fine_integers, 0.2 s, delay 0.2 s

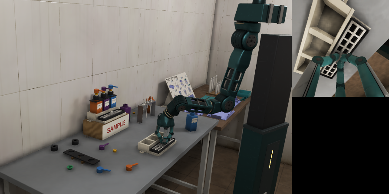R 243 346 39, 0 0 -100, -92 -39 0, 0, tips 0 -12 152, 6 3 149, -6 3 150. Base. Camera -847 1335 702, 76 -59 -28, -60 -80 6
24294,34576,3931,26160,-17384,-35,47,0,-1180,15177,604,349,14944,-592,342,14971,0,0,0

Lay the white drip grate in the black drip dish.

24313,34580,3978,26175,-17391,-40,756,0,-1573,15163,943,529,15000,-832,494,15023,0,0,0
